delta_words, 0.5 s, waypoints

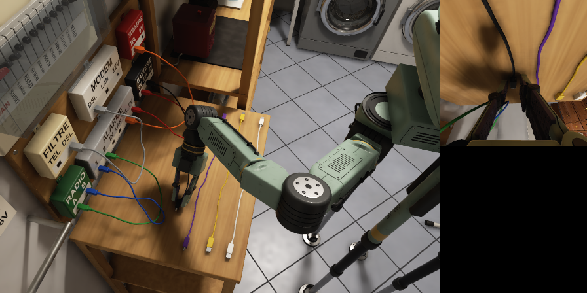R -66 845 457, -21 82 -53, 93 0 -37, 23. Base. Camera 873, 5 79 61, 100 -6 0

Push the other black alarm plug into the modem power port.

R down 1 close 23
